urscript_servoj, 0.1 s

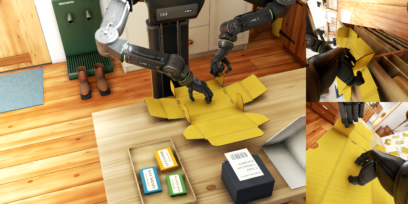R joints 71 30 -88 87 91 -47 -28, 518 -11 14, 0 1 -100, 21 98 1, 42, tips 15 15 103, 18 68 105, 4 71 105, -11 73 102, -24 75 91. L joints 62 58 -85 134 35 -54 -10, 435 120 51, 57 21 -80, -14 98 16, 15, tips 14 -20 90, 14 -59 92, 6 -36 62, -9 -34 55, -18 -33 50. Torso joints 670. Base. Camera 1597 -350 896, -78 11 -62, 19 98 -7
servoj([1.2389, 0.5246, -1.5374, 1.5189, 1.5874, -0.8225, -0.4871]) # right
rq_move(121) # right
set_thumb([0.015, 0.015, 0.103]) # right
set_index([0.018, 0.068, 0.105]) # right
set_middle([0.004, 0.071, 0.105]) # right
set_ring([-0.011, 0.073, 0.102]) # right
set_little([-0.024, 0.075, 0.091]) # right
servoj([1.0812, 1.0045, -1.4918, 2.3335, 0.6050, -0.9493, -0.1685]) # left
rq_move(208) # left
set_thumb([0.014, -0.020, 0.090]) # left
set_index([0.014, -0.059, 0.092]) # left
set_middle([0.006, -0.036, 0.062]) # left
set_ring([-0.009, -0.034, 0.055]) # left
set_little([-0.018, -0.033, 0.050]) # left
set_torso([0.670])
set_base([0.000, 0.000, 0.0000])

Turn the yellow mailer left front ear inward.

servoj([1.2291, 0.5209, -1.5436, 1.5037, 1.5819, -0.8169, -0.4963]) # right
rq_move(96) # right
set_thumb([0.013, 0.008, 0.104]) # right
set_index([0.018, 0.071, 0.105]) # right
servoj([1.0470, 1.0045, -1.5036, 2.3345, 0.5612, -0.9409, -0.1530]) # left
rq_move(207) # left
set_thumb([0.014, -0.019, 0.090]) # left
